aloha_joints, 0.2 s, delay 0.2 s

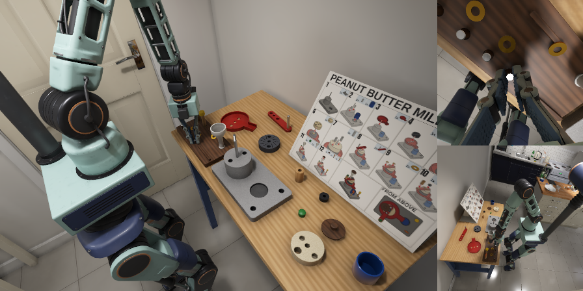R joints -16 34 5 136 -17 10 -15, 330 114 44, 0 0 -100, 79 -62 0, 11. Torso joints 410. Base. Camera 50 -575 640, 36 65 -67, 79 -59 -16
[-0.286, 0.598, 0.085, 2.379, -0.293, 0.178, -0.263, 0.08, 0.410, 0.000, 0.000, 0.000]

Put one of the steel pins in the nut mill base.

[-0.239, 0.512, 0.128, 2.396, -0.272, 0.250, -0.276, 0.05, 0.410, 0.000, 0.000, 0.000]
